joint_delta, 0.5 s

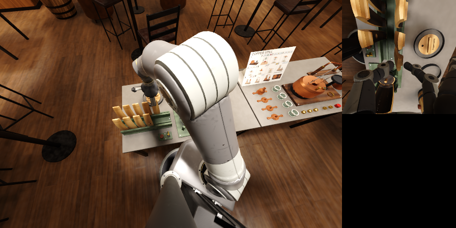R joints -77 29 -16 104 -5 56 2, 297 478 265, 0 -1 -100, 78 62 0, 24, tips 0 -25 176, 30 125 157, 0 23 178, -30 124 157. Torso joints 831. Base. Camera -7 186 918, 37 20 -91, 47 -88 0

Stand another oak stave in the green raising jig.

R494512490504524482488485t500507500i500500500m500491500r500499501 B500500500
